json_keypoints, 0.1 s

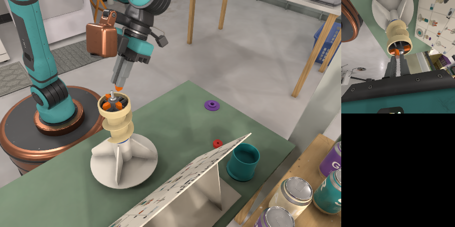R 701 -117 345, -11 -51 -85, 98 -21 0, 11. Base. Camera 1092 -475 724, -39 61 -69, 84 55 2
{"arm": {"points": [714.4, -55.3, 447.3, 685.9, -113.7, 345.2, 716.0, -120.3, 345.2]}, "base": [0.0, 0.0, 0.000]}

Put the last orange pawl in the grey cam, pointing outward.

{"arm": {"points": [721.0, -56.6, 443.2, 693.2, -115.1, 341.1, 722.3, -121.4, 341.2]}}
